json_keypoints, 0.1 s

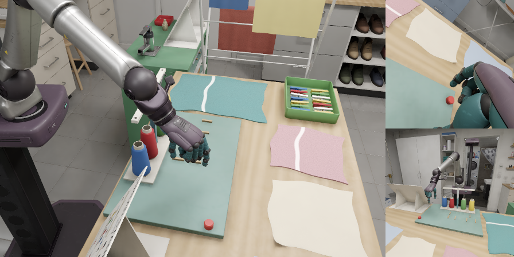R 610 -251 1055, 0 0 -100, 94 -33 0, 50, tips 15 3 124, 15 90 125, 6 44 74, -10 40 66, -22 39 59. Base. Camera 621 -857 1637, 0 78 -62, 100 1 1
{"arm": {"points": [609.9, -251.6, 1175.2, 576.9, -239.5, 1055.3, 642.5, -262.6, 1055.0], "thumb": [15.3, 2.6, 124.4], "index": [14.9, 90.5, 125.3], "middle": [6.1, 43.7, 74.1], "ring": [-10.1, 40.2, 65.8], "little": [-21.5, 39.1, 59.3]}, "base": [0.0, 0.0, 0.000]}

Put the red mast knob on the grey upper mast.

{"arm": {"points": [625.4, -280.4, 1149.7, 596.0, -268.7, 1029.7, 654.7, -291.0, 1029.6], "thumb": [15.3, 7.5, 124.4], "index": [14.9, 85.5, 125.4], "middle": [6.1, 43.5, 73.5], "ring": [-10.1, 40.2, 66.0], "little": [-21.5, 39.3, 58.8]}, "base": [0.0, -0.1, 0.000]}
